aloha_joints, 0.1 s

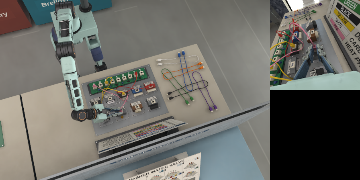R joints 10 69 2 55 51 74 59, 682 115 83, 1 78 -62, 100 -2 0, 13. Torso joints 389. Base. Camera 1106 17 1550, -33 16 -93, 34 94 3
[0.179, 1.197, 0.041, 0.966, 0.893, 1.300, 1.031, 0.10, 0.389, 0.000, 0.000, 0.000]

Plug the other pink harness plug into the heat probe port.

[0.179, 1.197, 0.041, 0.966, 0.893, 1.301, 1.032, 0.17, 0.389, 0.000, 0.000, 0.000]
